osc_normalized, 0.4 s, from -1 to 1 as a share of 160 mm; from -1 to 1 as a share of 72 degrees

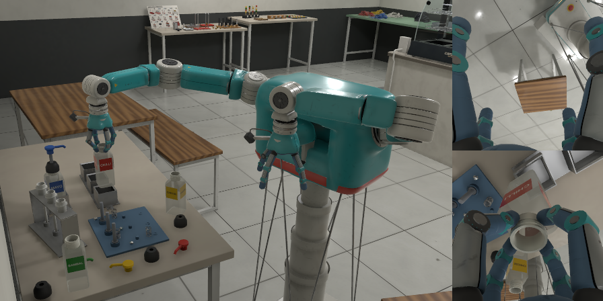R 542 -514 224, -1 -1 -100, -100 3 1, 29, tips 0 -20 123, 22 0 123, 0 22 123, -21 0 123. L 390 140 306, 0 1 -100, 0 -100 -1, 126, tips 0 73 123, 73 0 123, 0 -73 123, -73 0 123. Base. Camera 1237 790 825, -65 -65 -39, -72 70 2

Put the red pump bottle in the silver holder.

[-0.003, -0.123, -0.054, 0.002, 0.000, 0.004, 0.78, 0.000, 0.000, 0.000, 0.000, 0.000, 0.000, 0.000, 0.000, 0.000, 0.000, 0.000, 0.000, 0.000, 0.000, 0.000, 0.000, 0.000, 0.000, -1.00, 0.000, 0.000, 0.000, 0.000, 0.000, 0.000, 0.000, 0.000, 0.000, 0.000, 0.000, 0.000, 0.000, 0.000, 0.000]
